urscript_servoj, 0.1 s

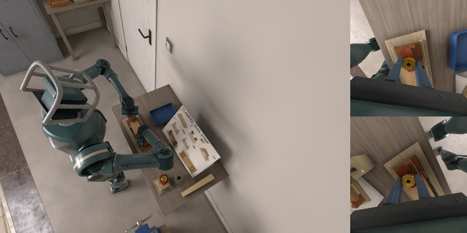R joints 95 28 -129 119 -105 56 -158, 333 -114 910, -1 0 -100, -95 33 1, 31. L joints 64 37 -94 119 -118 84 147, 332 105 912, 1 1 -100, 88 -47 1, 31. Torso joints 503. Base. Camera 172 -546 2189, 31 35 -88, 86 -50 10
servoj([1.6557, 0.4898, -2.2466, 2.0689, -1.8248, 0.9827, -2.7517]) # right
rq_move(183) # right
servoj([1.1225, 0.6381, -1.6417, 2.0727, -2.0625, 1.4615, 2.5580]) # left
rq_move(184) # left
set_torso([0.503])
set_base([0.000, 0.000, 0.0000])

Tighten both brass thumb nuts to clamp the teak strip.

servoj([1.6451, 0.5013, -2.2341, 2.0653, -1.8268, 0.9926, -2.6506]) # right
rq_move(254) # right
servoj([1.1364, 0.6339, -1.6551, 2.0672, -2.0555, 1.4508, 2.4475]) # left
rq_move(255) # left
set_base([0.000, 0.000, -0.0001])
